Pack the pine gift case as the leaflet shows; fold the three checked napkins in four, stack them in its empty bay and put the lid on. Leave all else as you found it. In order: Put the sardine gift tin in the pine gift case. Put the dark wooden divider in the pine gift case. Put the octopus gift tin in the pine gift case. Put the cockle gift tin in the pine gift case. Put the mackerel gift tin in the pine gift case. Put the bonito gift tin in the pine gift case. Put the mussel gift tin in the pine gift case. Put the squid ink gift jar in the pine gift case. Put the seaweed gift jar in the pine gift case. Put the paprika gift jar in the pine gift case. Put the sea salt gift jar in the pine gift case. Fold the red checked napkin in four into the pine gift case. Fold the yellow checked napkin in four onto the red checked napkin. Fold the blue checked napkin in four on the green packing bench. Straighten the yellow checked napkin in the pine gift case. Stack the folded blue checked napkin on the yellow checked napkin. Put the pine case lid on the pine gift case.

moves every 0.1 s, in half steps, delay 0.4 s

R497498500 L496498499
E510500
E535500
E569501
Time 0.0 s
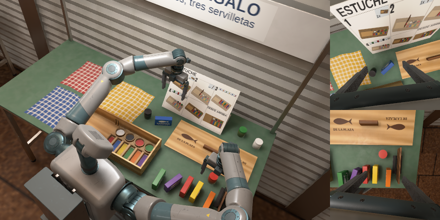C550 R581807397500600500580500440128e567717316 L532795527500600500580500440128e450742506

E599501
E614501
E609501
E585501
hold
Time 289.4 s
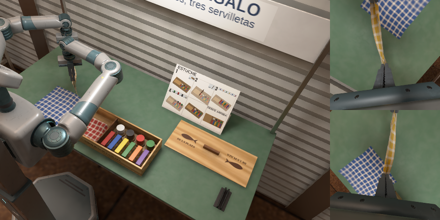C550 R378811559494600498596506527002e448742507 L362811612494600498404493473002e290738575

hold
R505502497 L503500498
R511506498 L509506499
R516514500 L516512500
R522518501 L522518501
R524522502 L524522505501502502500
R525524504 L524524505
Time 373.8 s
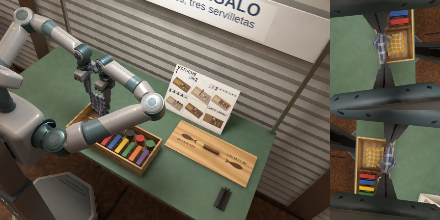C550 R442792504499600499551502586002e501730444 L413791521499600498454498411002e338709557

R553516594509500495500 L551516595509500495500
R551520591 L549520592507500496500
R548526590506500494500 L547526588507500496500
R549530587506500494500 L549528587e536542498
R549532587 L548532585505500497500
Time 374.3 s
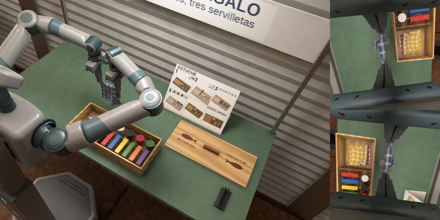C550 R454792526502600505551495586002e498732452 L425792542502600505454505412002e341713558

R548532585507500496500 L548532585505500497500
R546534586e474524555 L548532585507500496500
R545534585507500496500e472524556 L547532584
R545534580e470522555 L544532579507500496500
R539532574 L540534572
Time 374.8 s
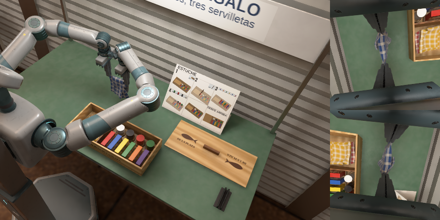C550 R464797544504600508551491586002e495735461 L436797561504600508454508412002e348721558

R534530561505500497500 L534532561
R528530551 L528530551
R522534541 L522532541502500496500
R517536532 L516536530
R507542519 L508542518503500498500
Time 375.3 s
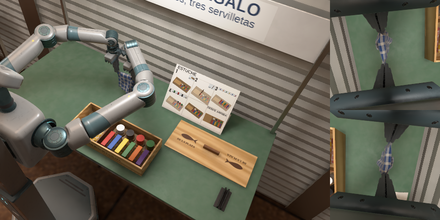C550 R474804562505599510551489585002e490740471 L445804578505599510454512412002e357731556

R500546507 L501546506e513530495
R494548494 L493548492
R488546484502500499500 L488546484
R482538473 L482538473
R478530467 L475530466
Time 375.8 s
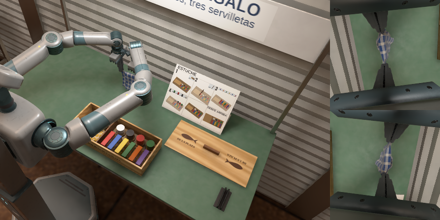C550 R479812570506599512551487585002e486745477 L450811587506599511454513412002e364740553

R474522460e516504479 L473522458499500498500
R472518456e516504476 L471516454e473494518
R471514454 L471514454e474492515
R471514454 L471512454e479490512
R474514455 L471516454
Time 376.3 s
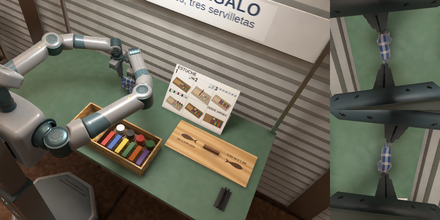C550 R477821567507599513550486585002e489750475 L449821584506599513454514412002e361742556

R472518456 L472518456
R473520458 L474520460
R474520460 L475520461
R478522462 L476522463
R479524464 L476524463
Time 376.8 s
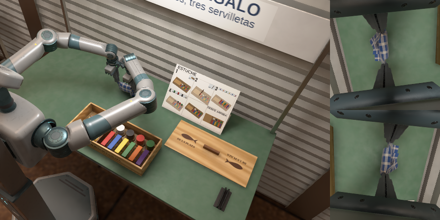C550 R472824558507599513550485585002e493750468 L443824575507599513454515412002e355739559

R477526465 L477526465
R478524467 L478526467e498508504
R478524467 L477526465e497502502
R478526467 L477524465e497502502
R478526467 L478524467
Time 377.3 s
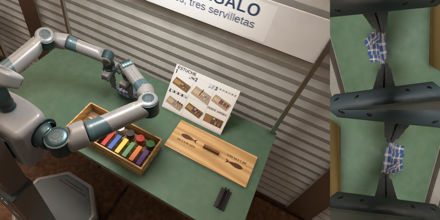C550 R468829550507599513551486585002e496752464 L439829567507599512454514412002e352739561

R478524467 L479522468
R479520468 L479522468
R479520468 L479522468
R479520468e503510494 L479520468
R479520468e503508494 L479520468
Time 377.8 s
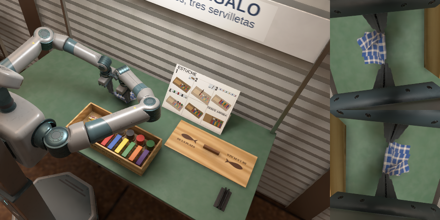C550 R464834544507599513551486585002e498755460 L435834560507599512454514412002e351739562

R481520467e503508494 L479520468
R481520467 L479520468
R482518469 L480518470
R481514472 L481514472
R483510475 L482512473
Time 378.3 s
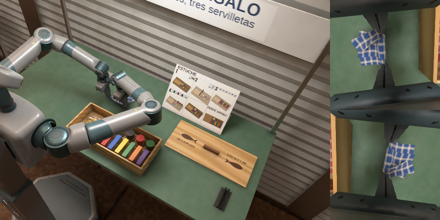C550 R460839538507599513550486585002e499757457 L432839554507599512454514412002e350740563

R483508475 L483508475
R484506477 L484506477
R486506480 L486504480
hold
R493500492
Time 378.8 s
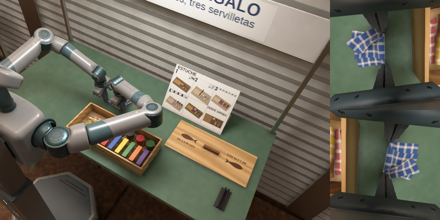C550 R457843531507599513550486585002e501759455 L428843548507599512454514412002e350741563

hold
hold
R499498498
hold
hold
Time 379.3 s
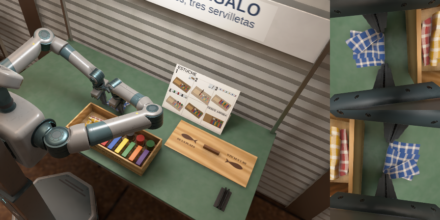C550 R455845528506599513550486585002e501759454 L426845544507599512454514412002e349741563

hold
R496498498499500498512 L495498496500500500512
R494498494499500498522 L493498492500500500522
R492496491 L492498491
R491496489500500500510 L491496489500500500510
R490496487 L490496487
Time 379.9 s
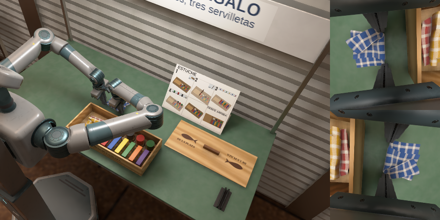C550 R455845528506599513551486585002e501759453 L426845544507599512454514412005e349741563

R490496487500500500506 L490496487500500500506
R490496487 L490496487
R491496489 L491496489
R493488492 L493488492e502490496
R495478496 L495478496
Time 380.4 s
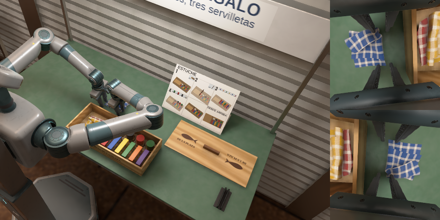C550 R454845526507599512551486585034e501759453 L425844542507599512454514412034e349741563

R496460498 L498462497
R497446499e501468497 L499446498e497488499
R497434499e501460497 L497436499e489464497
R497430499 L497430499
R497428499 L497430499
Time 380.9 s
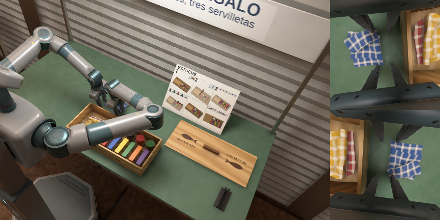C550 R453843524507599512551486585040e502759452 L424843541506599512454514412040e349739563

R497432499 L496432498
R497444499 L497444499
R497458499 L497458499
R497474499 L497474499
hold
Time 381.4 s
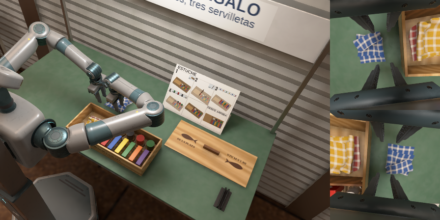C550 R453830524507599513551486585040e502752451 L424830541507599512454514412040e347732562

hold
L497498499
hold
hold
R502498503500498500494 L492498495502498499510
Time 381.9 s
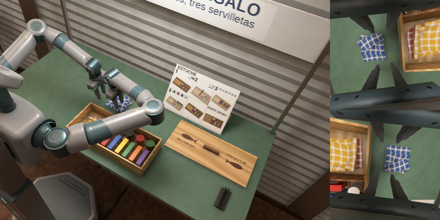C550 R453823524507599512551486585040e502747451 L424823540507599512454514412040e345727562

R506498510498494501500 L487496487501494497500
R516498523496486500494 L479492475501486497500
R522496533496480500500 L471488466500480496500e494480497
R527496542494474501496 L463486457500476496500e492474495
R532496546494472501500 L457484451500474496500e491472493
R534498550494470501500 L455484448500472496500e493474492
R534498550493470500500 L457484446500470496500e495474491
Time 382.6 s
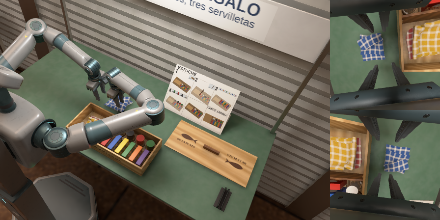C550 R454823526506599512548487587028e502748451 L423823539507599513457515411050e345726562

R528498548493470500500 L460486444499470494500e499476491
R521500548493470500500 L465488444499470494500e505478488
R513502541494470501500 L472490449497470495500
R504502535496468500500 L478494455498470497500
R498502524497468499500 L485496462498470497500
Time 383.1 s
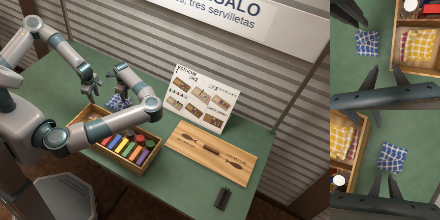C550 R461823535503600507530492595024e500748456 L415820529508599515475516405050e343720560

R495502519499468498500 L490498467497470495500
R492502514499470498500e490500518 L493498472497470495500
R491502512500470500500 L496498474497470495500
R491502512500468500500 L497500476497470495500
R490502511500468500500 L499500475499470494500
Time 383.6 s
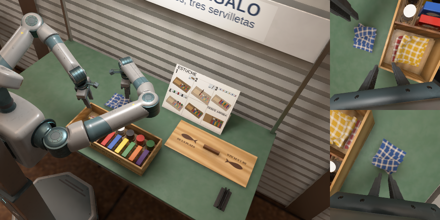C550 R464824544501600503508497600024e496749463 L410818519508598516496516401050e345716557

R488502512500468500500 L499502475499470494500
R487502510500470500500 L501500474499470494500
R487504510499468498500 L502502476497470495500
R486504511499468498500 L502502476497472495500
R484504512499468498500 L504502475497472495500e520498486
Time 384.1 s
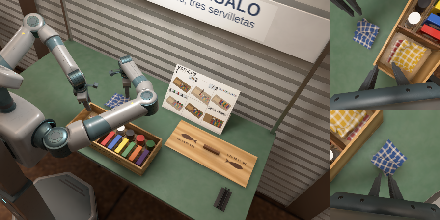C550 R463825546501600503486498599024e494749466 L410818514509598516518514403050e348715555

R484504512500470500500 L504502475499470494500
R484504509500470500500 L504502475499470494500
R483504507500468500500 L504502475499470494500
R483504510500468500500 L504502475496470493500
R481504511499468498500e486500520 L504502475496470493500
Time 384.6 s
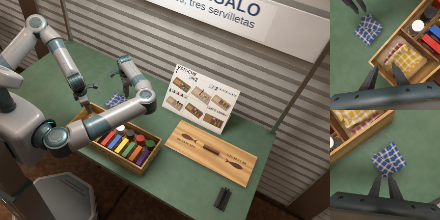C550 R460826549501600502464498593024e492751469 L411819509509598516539512409050e352714552

R481506511499468498500 L502502476497470495500
R483504510499468498500 L503502473499470494500
R483504510500470500500 L504500475499470494500
R483504510500470500500 L504502475499470494500
R483506510500470500500 L504502475497472495500
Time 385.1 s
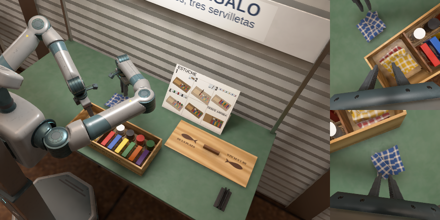C550 R458827551500600502446498584024e491752472 L412820505510598517556509418050e356713549

R483506510500468500500 L502502476497472495500
R484506509500468500500 L502504476497472495500
R485508506499468498500 L501506478499472494500
R487510505499472498500 L503510482499474494500
R489514504499478498500 L501514486500480496500
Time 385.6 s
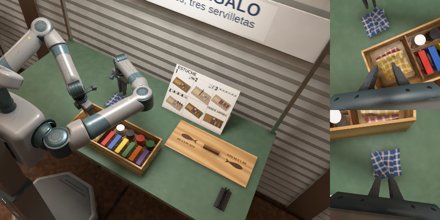C550 R455828553500600501429499570024e488752475 L413820499510598518573505432050e361713545

R491522505500486500500 L500522488498486497500e517512493
R493532504 L499530491
R495534503 L499532494
R496532500 L497530495500500500500
R496520500 L496520498
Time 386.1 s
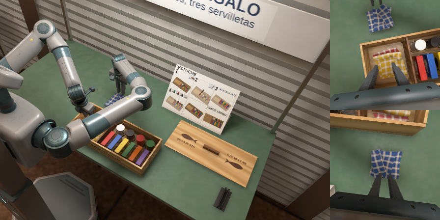C550 R452831555500600501414500552024e487754478 L415822495510598519586501448050e365714542

hold
hold
hold
R497504499500500500497 L497506502500500500494
R496512500e496502505 L496516505
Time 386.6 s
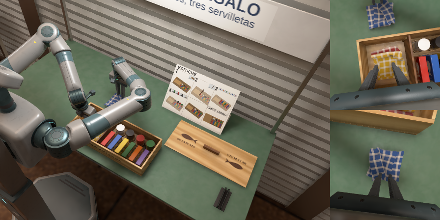C550 R451837556500600500413500549024e486758478 L415828494510598518587500451050e368717541

R496522500e494508506 L493526509500500500494
R494526501 L493532511
R496526500 L491536512500500500497
R496524500 L493534511
R497522499 L494532510
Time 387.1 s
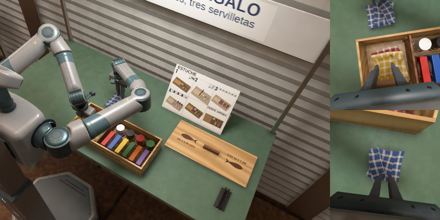C550 R451838556500600501413500549021e486758479 L415829494510598519587500451044e369718541

R497518499 L495526508
R497516499 L498524504
R497512499 L498522501
R497510499 L499520503
R497508499 L500514504
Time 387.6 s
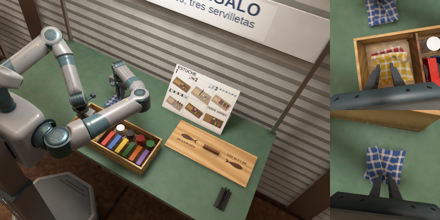C550 R451844556500600500413500549021e485761479 L414837497510598518587501451035e369723543

R497506499 L502508508
L503502510
R500504496 L504500511
R502504496500500500506 L505498513
R504504495 L505498513
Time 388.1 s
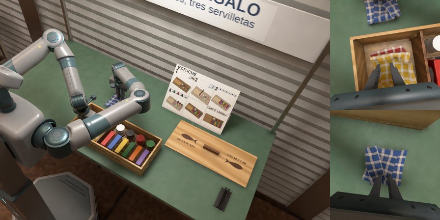C550 R451847556500600501413500549021e485763480 L414842498510598518587501451035e370727544

R506502494500500500506 L505498513
R507502491 L505498513
R508502490498500501506 L505498513
R507504491 L504498511e495494503
R508504493498500501506 L504498511e495496503
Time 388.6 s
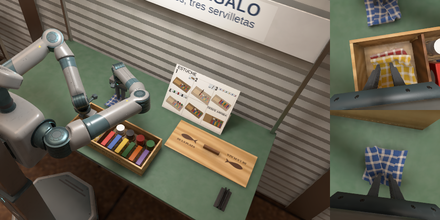C550 R451847556500600501413500549026e485763479 L415842500510598518587501451035e370728545

R508502493 L507496512
R509502492499502498506 L507496512
R509502492 L507494512
R508502493499500498505 L504494511
R507502491500500500500 L504494511
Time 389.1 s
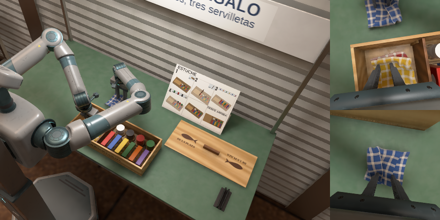C550 R452847555500600501413499549043e486763478 L416842502510598518587501451035e369727545

R507502491500500500506 L504494511
R508502493 L504494511
R506502494500500500506 L503490510
R502502496 L502482508
R497502499500500500505 L502476503
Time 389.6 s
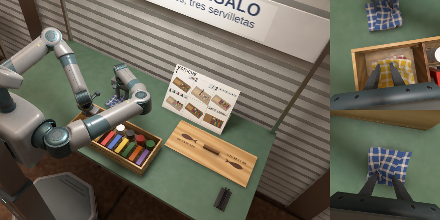C550 R454847554500600500413500549054e487763477 L418841505510598518587501451035e367727546

R496502500 L500472500
R492502502500500500505 L496470498
R491502501 L495468496
R489502502500500500505 L494468494
R489502502 L489464486
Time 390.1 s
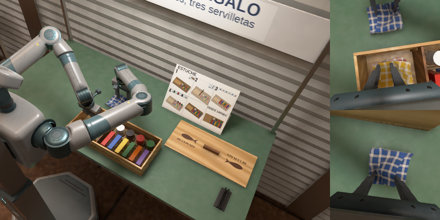C550 R455847554500600501413500549070e488763476 L419839507510598518587500451035e366726547

R490502503498500501505 L485460479
R490502503 L481456472e493464488
R490502503501500502505 L480454470
R491502501501500502500 L481460472
R493502500 L484470477
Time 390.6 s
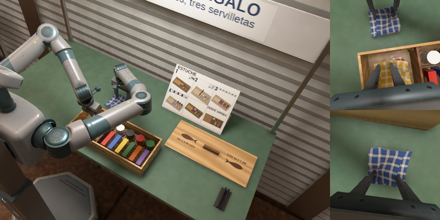C550 R454847554501600501413500549080e487763477 L419833506510598519587501451035e364721547

L489482486
hold
hold
hold
R497492499 L497496502500504500500
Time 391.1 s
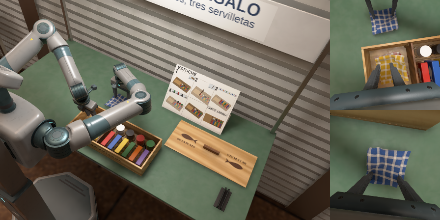C550 R453847555500600501413500549091e486763478 L416825501510598519587500451035e363714544

R497482499 L496494505500508500500
R499466498 L496492509499514503500
R501452495 L495490512498518504500
R504450491500504500500e506470494 L495486515499522505500
R506456490500508500500 L493486516497526506500
R506468490500516500500 L492484518498528508500
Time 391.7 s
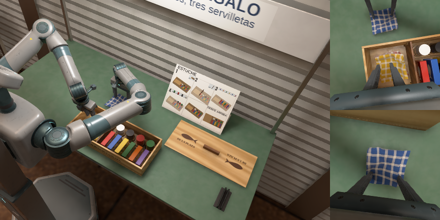C550 R453846555500600500413500549090e486763478 L415824500510598518586501450035e363714544

R505480488500524500500 L492486521498528508500
R505486488500530500500 L493486520497528506500
R506488487500532500494 L494488522497528506500
R506490487500532500500 L496490521499530505500
R506492487500530500494 L495492524499530505500
